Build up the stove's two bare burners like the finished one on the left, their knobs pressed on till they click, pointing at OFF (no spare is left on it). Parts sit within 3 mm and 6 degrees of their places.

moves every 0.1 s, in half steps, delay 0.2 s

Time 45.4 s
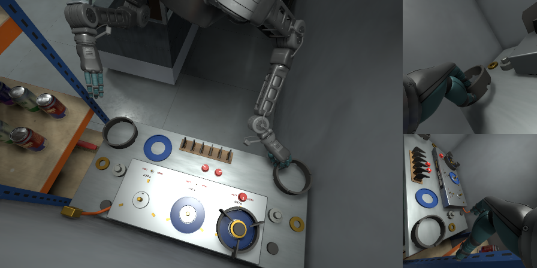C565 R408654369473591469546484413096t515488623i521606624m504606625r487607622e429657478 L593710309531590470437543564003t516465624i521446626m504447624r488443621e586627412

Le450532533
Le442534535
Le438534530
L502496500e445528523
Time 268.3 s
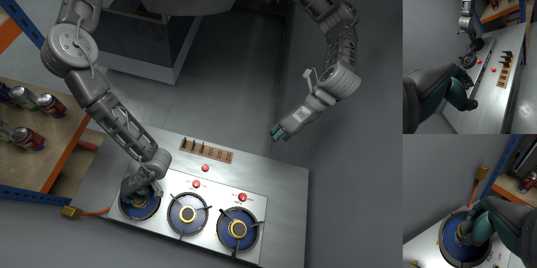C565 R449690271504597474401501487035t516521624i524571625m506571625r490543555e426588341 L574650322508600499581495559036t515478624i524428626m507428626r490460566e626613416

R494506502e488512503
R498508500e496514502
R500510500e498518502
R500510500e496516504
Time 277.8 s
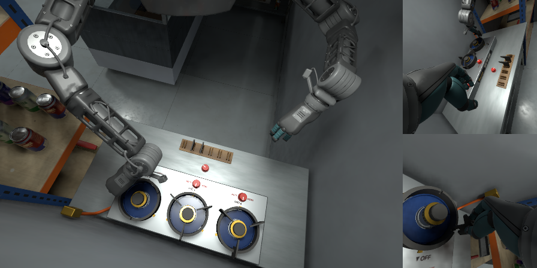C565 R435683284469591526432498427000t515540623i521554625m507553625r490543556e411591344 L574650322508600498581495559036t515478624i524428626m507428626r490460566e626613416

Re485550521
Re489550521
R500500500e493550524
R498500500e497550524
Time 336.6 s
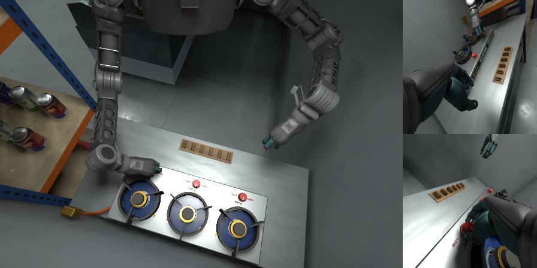C565 R457699300508600500600492498022t514527624i523564625m506564625r489543556e412666383 L573670322508600498581495559036t515478624i524428626m507428626r490460566e626632416

R498502502
R498502500
R498500496
R498500496
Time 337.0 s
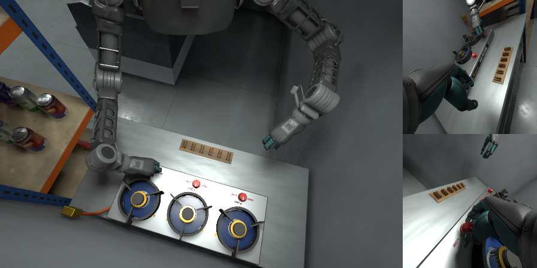C565 R457700301508600501600492498022t514527624i523564625m506564625r489543556e412666384 L574670322508600499581495559036t515478624i524428626m507428626r490460566e626632416

R500500496
R502500498
R504500498t501513497i499494499
R504500500
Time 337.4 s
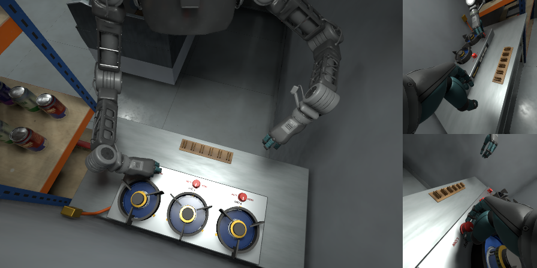C565 R457700300508600501600492498022t515527624i523564625m506564625r489543556e412665383 L574670322508600499581495559036t515478624i524428626m507428626r490460566e626632416

hold
R500502502
R500504500
R500508500
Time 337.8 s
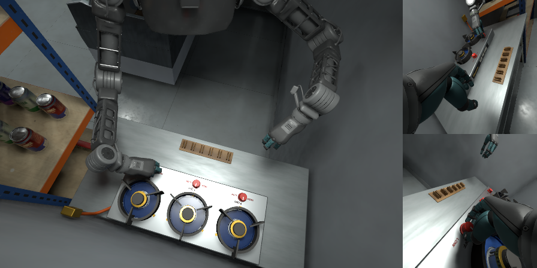C565 R457700300508600500600492498022t515527624i523564625m506564625r489543556e412666383 L573670322508600499581495559036t515478624i524428626m507428626r490460566e626632416

R500512500
R500512500
R500510500
hold
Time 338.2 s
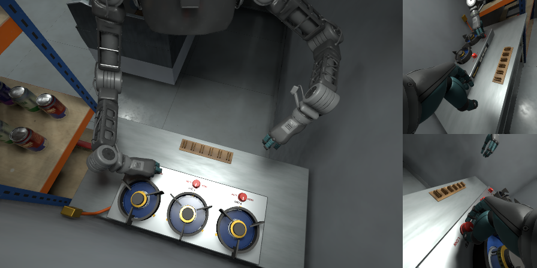C565 R457702301508600501600492498022t515527624i523564625m506564625r489543556e412666384 L573670322508600499581495559036t515478624i524428626m507428626r490460566e626632416

hold
Rt500510498i499495499m500496499
Rt500503500i500498500m500499500
Rt500499500i500501500m500501500
Rt500497500i500503500m500503500
R500502500t500495500i500505500m500505500
Rt500494500i500507500m500507500r500498504
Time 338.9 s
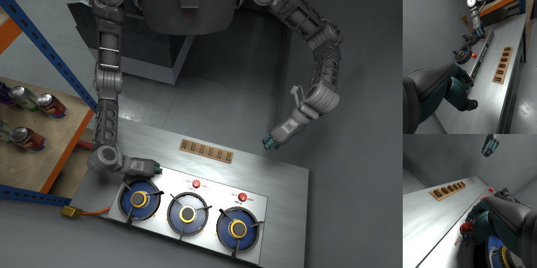C565 R457702300508600500600492498025t514526624i523565626m506565625r489543556e412666384 L573670322508600498581495559036t515478624i524428626m507428626r490460566e626632416

Rt501497500m500505500r500499505
Ri500503500r501499505
Rr501499505
Rr501499505
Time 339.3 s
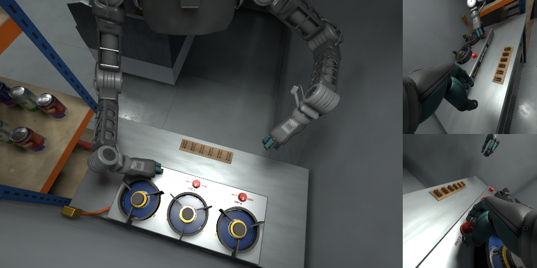C565 R457703300508600500600492498036t515521624i523572626m506572625r489542560e412666384 L574670322508600499581495559036t515478624i524428626m507428626r490460566e626632416

Rr500499504
R500496500
R500490500
R500480500
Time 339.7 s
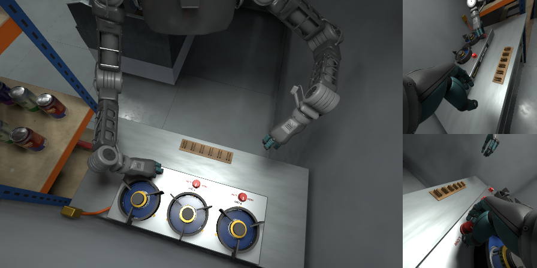C565 R457703300508600500600492498036t515521624i523572626m506572625r490541565e412666384 L574670322508600498581495559036t515478624i524428626m507428626r490460566e626632416

R498474500500504500500
R496478502500514500500
R492488506500522502500
R490496507502530504500
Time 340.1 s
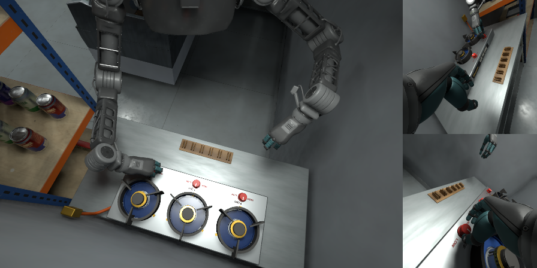C565 R457698300508600500600492495036t515521624i523572626m506572625r490541566e411666384 L574669322508600498581495559036t515478624i524428626m507428626r490460566e626632416

R490500507502534504500e504516534
R492500506502528502500
R494500504500520502500
R496500500500510502500
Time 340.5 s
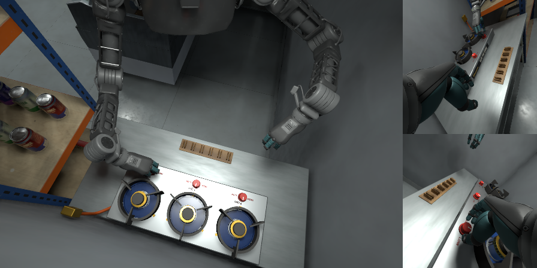C565 R455697302506600500596495474036t515521624i523572626m506572625r490541566e411668390 L573669322508600498581495559036t515478624i524428626m507428626r490460566e626632416

hold
hold
R496500506500516502500
R489498509502530504500
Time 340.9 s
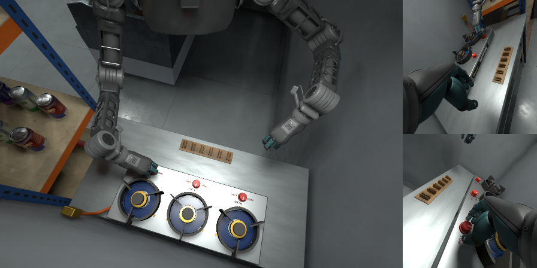C565 R454697302505600500594496467036t515521624i523572626m506572625r490541566e411670392 L574670322508600499581495559036t515478624i524428626m507428626r490460566e626632416

R487500511502530504500
R492502506502520504500
R496504502500510502500
R500508500
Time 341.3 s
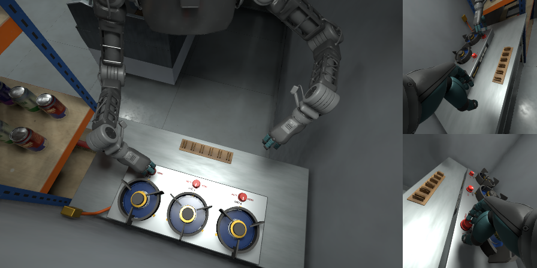C565 R452697304502600500587498451036t515521624i523572626m506572625r490541566e411671397 L573670322508600499581495559036t515478624i524428626m507428626r490460566e626632416

R500512502
R500516504
R498520506
R495528510502500502500
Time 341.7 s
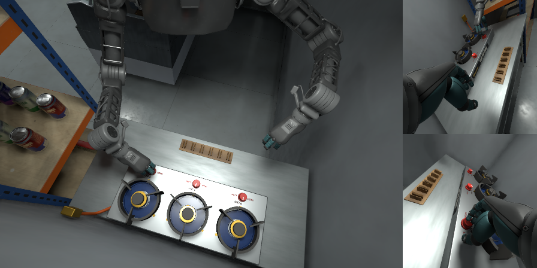C565 R452698304502600499586498448036t515521624i523572625m506572625r490541566e412672399 L573669322508600498581495559036t515478624i524428626m507428626r490460566e626632416

R495534512m501501501
R495538514m501502501
R495538514
R495538514i500502501m501503502
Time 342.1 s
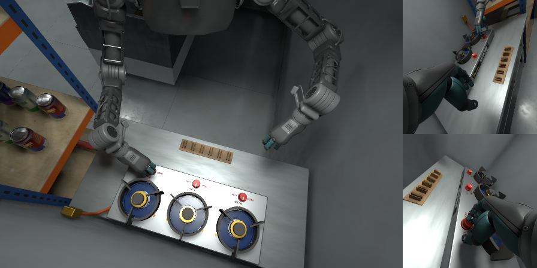C565 R452699304504600498585496448035t515521624i524571625m506571624r490541566e412672400 L573669322508600498581495559036t515478624i524428626m507428626r490460566e626632416

hold
Ri500503501m501504502
R495536514i500503502m500504503
R497530512506500506500
R497520510m500504503
R502508506504500504500
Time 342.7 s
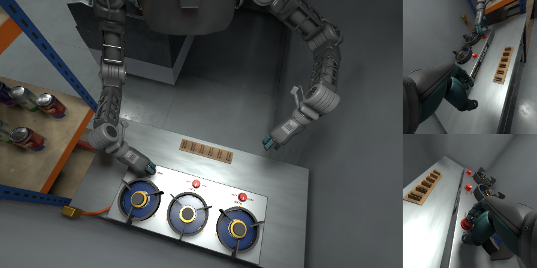C565 R452699304505600497585494448035t515521624i524572624m507571624r490541566e411672401 L573670321508600498581495559036t515478624i524428626m507428626r490460566e626632416

R506494500502500502500m500504502
R517490491
R525490481504498504500i500500499m500501500
R523498479i500499499m500498498
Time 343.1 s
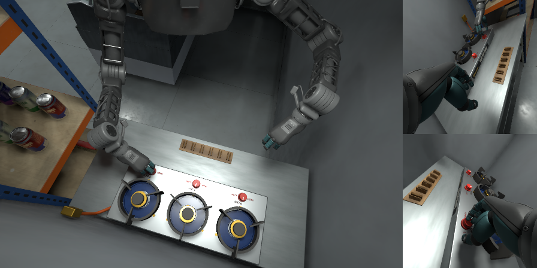C565 R452698304504600498585495448038t515521624i524574626m506574627r490541566e411672401 L573670322508600499581495559036t515478624i524428626m507428626r490460566e626633416

R517508485504500504500m500497498
R508520496i500499500e514502495
R502524500
R500522500
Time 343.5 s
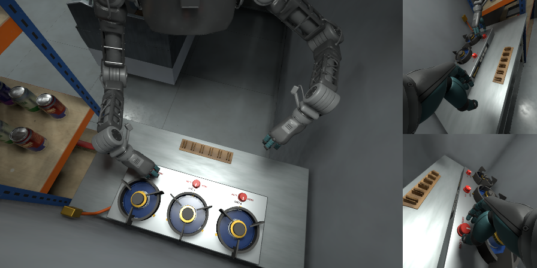C565 R457698301502600500586499448037t515521624i524573625m506573625r490541566e414671395 L574669322508600498581495559036t515478624i524428626m507428626r490460566e626632416

R500516500
R500508500
hold
hold
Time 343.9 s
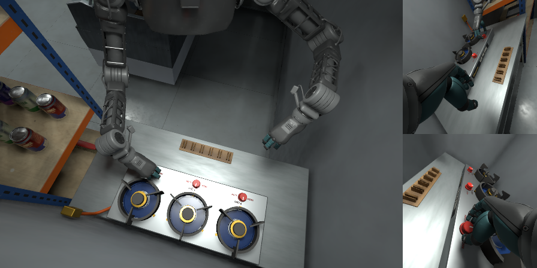C565 R457702300501600500586499448036t515521624i524572626m506573625r490541566e415672396 L573669322508600498581495559036t515478624i524428626m507428626r490460566e626632416

Rt500504500i500494500m500495500
hold
Rt500504500i500494500m500495500
Rt500504500i500494500m500495500
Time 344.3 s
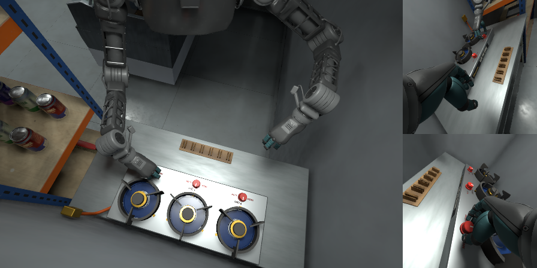C565 R457703301501600500586499448032t515523624i524570626m506570625r490541566e415672396 L573669322508600498581495559036t515478624i524428626m507428626r490460566e626632416

Ri500494500m500495500
Rt500504500i500499499m500498500
Rt500502500i499497499
Rt500504499i499497499m500499499r500500498
Rt500503499i499496499m500498499r500500497
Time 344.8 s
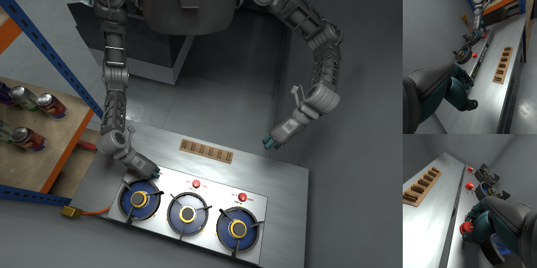C565 R457702300501600500586499448025t515526625i524565626m506566626r490541566e415672396 L574669322508600498581495559036t515478624i524428626m507428626r490460566e626632416

hold
Rr500500497
Rr500501498
Rr500501498
hold
R500498500
R500496500
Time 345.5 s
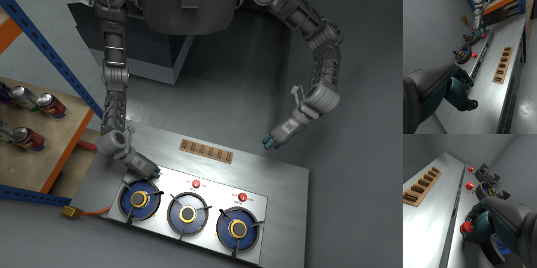C565 R457703300501600500586499448024t515526624i524565626m506566625r490542561e415672396 L574669322508600498581495559036t515478624i524428626m507428626r490460566e626632416

hold
R498494500
hold
hold
hold
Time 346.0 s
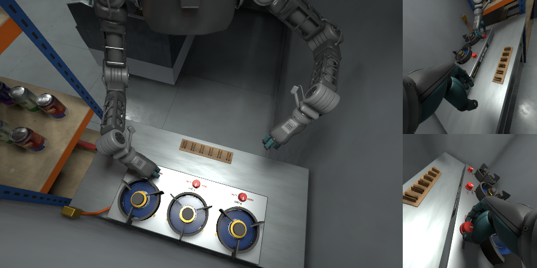C565 R457702301501600500586499448025t515526624i524565626m506566626r490542561e415672396 L574669322508600499581495559036t515478624i524428626m507428626r490460566e626632416

R500500500
hold
hold
hold
R500500500
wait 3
Rt500502500i500498500
R498496500t500501500i500499500m500499500
Rt500499500i500501500m500501500
R498496500t500497500i500503500m500504500
Rt500495500i500505500m500505500
Rt500496500
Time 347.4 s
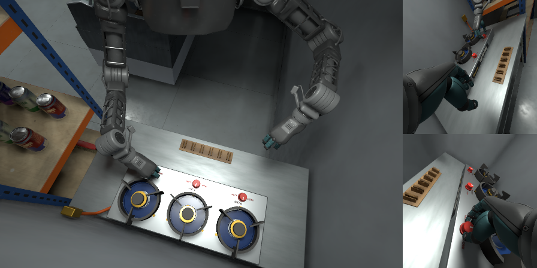C565 R457702301501600500586499448027t515525624i524566626m506567626r490542561e415672396 L574670322508600499581495559036t515478624i524428626m507428626r490460566e626632416

Rt500498500i500504500m500503500r500500501
Rr500499503
Rr500499504
hold
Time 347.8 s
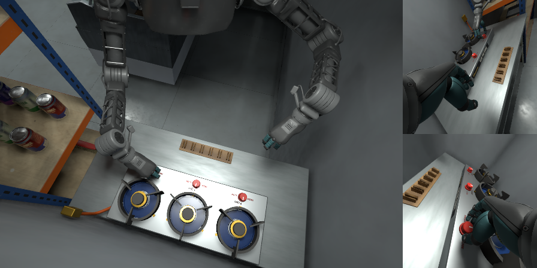C565 R457702300501600500586499448035t515521624i524571626m506572626r490541561e415672396 L574670322508600498581495559036t515478624i524428626m507428626r490460566e626632416

Rr500500502
hold
Rr500500501
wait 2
R506490502500504500500t500494500i500506500m500506500
R514474505500508498500t500488500i500512500m500512500
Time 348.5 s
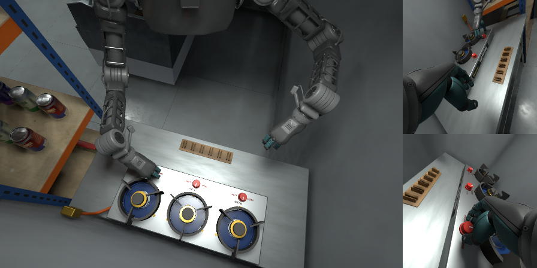C565 R457702301501600500586499448036t515521624i524572626m506573626r490541566e415672396 L574670322508600499581495559036t515478624i524428626m507428626r490460566e626632416

R523454509500514498500e504502504
R531436512498518498500i500507499e490498501
R535428514498522496500e496498498
R533430514500522496500
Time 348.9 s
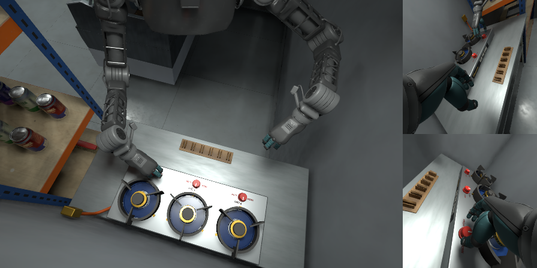C565 R460696302502600500582498443055t515512624i524582626m506582626r490541566e416672396 L574670322508600499581495559036t515478624i524428626m507428626r490460566e626632416

R527448510500516496500
R518468505500510498500
R506484502
hold
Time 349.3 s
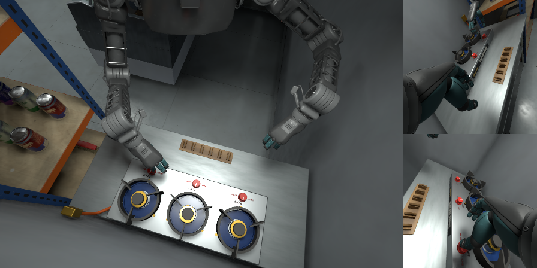C565 R467682304505600499573496432060t515509624i524584625m506584626r490541566e417672396 L574670322508600499581495559036t515478624i524428626m507428626r490460566e626632416

R500500500
hold
hold
hold
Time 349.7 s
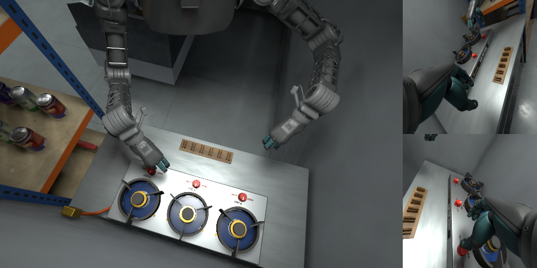C565 R468680305505600499572496430060t515509624i524585625m506584626r490541566e418672395 L573670322508600498581495559036t515478624i524428626m507428626r490460566e626632416

hold
hold
hold
hold
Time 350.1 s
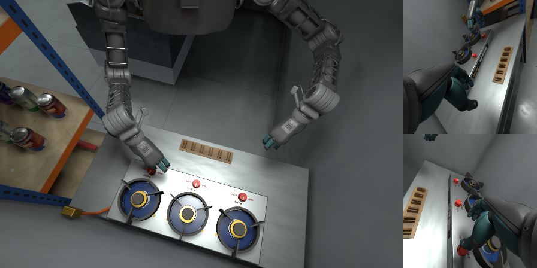C565 R468680305505600500572496430060t515509624i524585625m506584626r490541566e418672395 L573670322508600498581495559036t515478624i524428626m507428626r490460566e626632416

hold
hold
hold
hold
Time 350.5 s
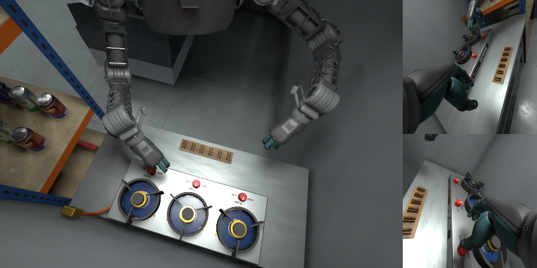C565 R468680305505600500572496430060t515509624i524585625m506584626r490541566e418672395 L574670322508600499581495559036t515478624i524428626m507428626r490460566e626632416

done
